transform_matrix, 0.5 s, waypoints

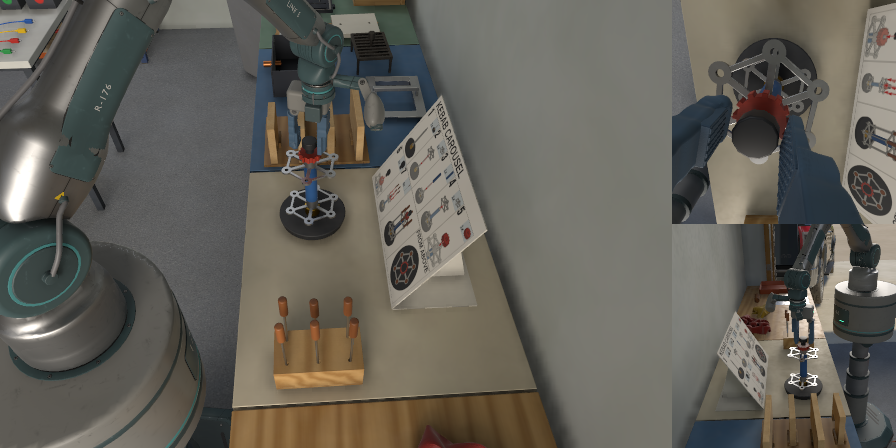R 551 290 238, 0 2 -100, 78 -62 -1, 43. Base. Camera 221 -485 944, 29 59 -75, 90 -43 1
matrix: 0.621 0.784 -0.002 0.551 0.784 -0.620 0.016 0.290 0.011 -0.011 -1.000 0.238; gripper: 0.043
base: 0.000 0.000 0.000

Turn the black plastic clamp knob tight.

matrix: -0.346 0.938 -0.007 0.556 0.938 0.347 0.020 0.308 0.021 0.000 -1.000 0.239
base: 0.000 -0.001 0.000
